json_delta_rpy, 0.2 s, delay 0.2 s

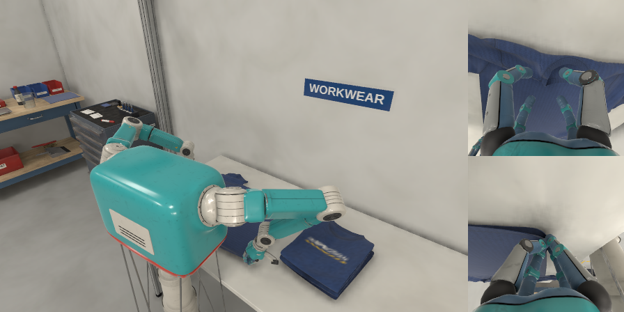R 241 -205 28, 1 39 -92, -70 66 27, 0, tips 0 -2 121, 8 0 128, 0 11 127, -6 0 127. L 443 287 138, 1 1 -100, 49 87 1, 58, tips 0 36 123, 36 0 123, 0 -36 123, -36 0 123. Base. Camera -490 -671 1014, 71 51 -48, 56 -83 -4

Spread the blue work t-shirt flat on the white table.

{"left": {"position": {"x": 1.7, "y": -11.7, "z": -9.2}, "rotation": {"roll": 0.0, "pitch": 0.1, "yaw": -1.5}, "grip": 0.27, "thumb": {"thumb_x": 0.0, "thumb_y": -1.7, "thumb_z": 0.8}, "index": {"index_x": 0.4, "index_y": 0.0, "index_z": 0.8}, "middle": {"middle_x": 0.0, "middle_y": -0.2, "middle_z": 0.8}, "ring": {"ring_x": -0.7, "ring_y": 0.0, "ring_z": 0.8}}}
